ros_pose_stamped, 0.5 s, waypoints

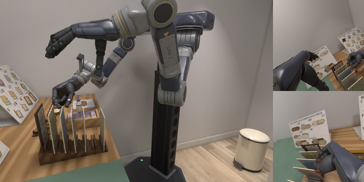R 581 -12 166, 35 74 -57, 87 -49 -10, 2, tips 15 34 124, 16 59 126, 6 44 75, -10 40 66, -22 39 60. L 599 178 338, 20 -45 -87, -73 52 -44, 96, tips 15 12 123, 21 -106 124, 4 -106 125, -13 -107 122, -28 -104 102. Base. Camera 781 568 371, -69 -67 -25, -70 71 2
right_pose: {position: {x: 0.5814, y: -0.0118, z: 0.1659}, orientation: {x: -0.777, y: -0.427, z: -0.377, w: 0.270}}
right_gripper: {position: 0.0025}
right_thumb: {thumb_x: 0.0152, thumb_y: 0.0340, thumb_z: 0.1241}
right_index: {index_x: 0.0161, index_y: 0.0594, index_z: 0.1256}
right_middle: {middle_x: 0.0064, middle_y: 0.0436, middle_z: 0.0746}
right_ring: {ring_x: -0.0099, ring_y: 0.0404, ring_z: 0.0663}
right_little: {little_x: -0.0216, little_y: 0.0392, little_z: 0.0599}
left_pose: {position: {x: 0.5991, y: 0.1777, z: 0.3377}, orientation: {x: 0.420, y: -0.871, z: 0.256, w: 0.007}}
left_gripper: {position: 0.0960}
left_thumb: {thumb_x: 0.0150, thumb_y: 0.0120, thumb_z: 0.1231}
left_index: {index_x: 0.0211, index_y: -0.1056, index_z: 0.1242}
left_middle: {middle_x: 0.0040, middle_y: -0.1062, middle_z: 0.1253}
left_ring: {ring_x: -0.0126, ring_y: -0.1069, ring_z: 0.1215}
left_little: {little_x: -0.0281, little_y: -0.1044, little_z: 0.1022}
base: {forward: 0.0000, left: 0.0000, turn_left: 0.000}

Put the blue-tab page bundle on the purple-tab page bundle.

right_pose: {position: {x: 0.5865, y: -0.0011, z: 0.1576}, orientation: {x: -0.776, y: -0.426, z: -0.376, w: 0.275}}
right_gripper: {position: 0.0022}
right_thumb: {thumb_x: 0.0154, thumb_y: 0.0345, thumb_z: 0.1242}
right_index: {index_x: 0.0160, index_y: 0.0597, index_z: 0.1257}
right_middle: {middle_x: 0.0064, middle_y: 0.0436, middle_z: 0.0748}
right_ring: {ring_x: -0.0097, ring_y: 0.0404, ring_z: 0.0659}
right_little: {little_x: -0.0213, little_y: 0.0388, little_z: 0.0595}
left_pose: {position: {x: 0.5995, y: 0.1773, z: 0.3373}, orientation: {x: 0.420, y: -0.871, z: 0.253, w: 0.007}}
base: {forward: 0.0005, left: -0.0004, turn_left: -0.001}
